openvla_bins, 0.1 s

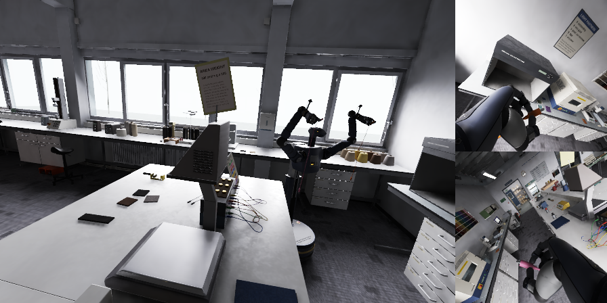R 720 -231 1460, 73 55 -40, -61 25 -75, 2, tips 18 34 106, 19 57 108, 7 44 64, -10 43 57, -22 41 52. L 1380 -270 1801, -3 59 -81, -98 -16 -8, 1, tips 19 -34 106, 18 -57 108, 7 -45 63, -10 -43 56, -22 -42 51. Base. Camera 761, 7 -97 -25

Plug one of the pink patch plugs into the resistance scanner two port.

128 128 128 128 128 128 0 128 128 128 128 128 128 128 128 128 128 128 128 128 128 128 128 128 128 128 128 128 1 128 128 128 128 128 128 128 128 128 128 128 128 128 128 128 135 128 126
